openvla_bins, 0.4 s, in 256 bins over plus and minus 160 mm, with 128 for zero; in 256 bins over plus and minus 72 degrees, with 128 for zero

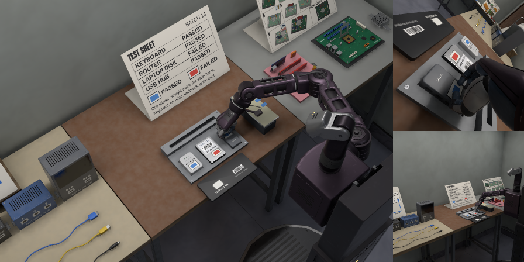R 116 15 1944, -2 59 81, -78 49 -38, 6, tips 14 27 91, 15 53 92, 5 36 62, -8 33 55, -18 33 50. Base. Camera 2430, -2 -57 -82

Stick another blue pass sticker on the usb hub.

130 127 129 128 128 128 24 129 128 128 128 128 128 128 128 128 128 128 128 128 128 128 128 128 128
